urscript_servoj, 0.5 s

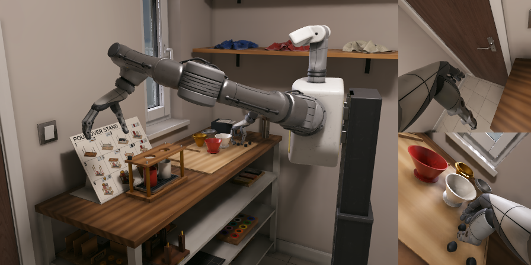R joints -8 64 6 94 62 -53 4, 501 -679 887, -1 0 -100, 100 -8 -1, 28, tips 15 29 134, 25 73 135, 7 73 135, -11 44 72. L joints 97 77 -81 85 -107 87 -107, 676 408 1229, 0 0 -100, -71 -71 0, 104, tips 9 10 133, 25 -112 135, 7 -113 135, -11 -113 131. Torso joints 782. Base. Camera -7 1433 1564, 32 -91 -27, -94 -33 -1
servoj([-0.1422, 1.1198, 0.1108, 1.6491, 1.0806, -0.9263, 0.0756]) # right
rq_move(187) # right
set_thumb([0.015, 0.029, 0.134]) # right
set_index([0.025, 0.073, 0.135]) # right
set_middle([0.007, 0.073, 0.135]) # right
set_ring([-0.011, 0.044, 0.072]) # right
servoj([1.6958, 1.3507, -1.4061, 1.4902, -1.8727, 1.5157, -1.8759]) # left
rq_move(0) # left
set_thumb([0.009, 0.010, 0.133]) # left
set_index([0.025, -0.112, 0.135]) # left
set_middle([0.007, -0.113, 0.135]) # left
set_ring([-0.011, -0.113, 0.131]) # left
set_torso([0.782])
set_base([0.000, 0.000, 0.0000])

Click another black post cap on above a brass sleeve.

servoj([-0.1411, 1.1178, 0.1090, 1.6447, 1.0790, -0.9231, 0.0724]) # right
rq_move(211) # right
set_thumb([0.016, 0.034, 0.134]) # right
set_index([0.025, 0.068, 0.135]) # right
set_middle([0.007, 0.068, 0.135]) # right
set_ring([-0.011, 0.044, 0.071]) # right
set_base([0.000, 0.000, 0.0001])
